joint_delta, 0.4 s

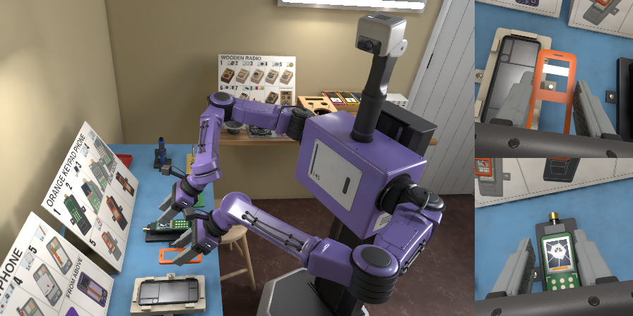R joints 98 44 78 107 25 97 61, 599 -199 89, 57 -24 -78, -38 -92 0, 47. L joints 94 24 84 95 38 69 41, 615 -21 107, 63 -27 -73, -39 -92 1, 47. Torso joints 655. Base. Camera 829 585 848, -43 -71 -56, -87 48 7

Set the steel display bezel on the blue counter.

R451500509494469484516497 L497500499500497498502491 T503 B500500500
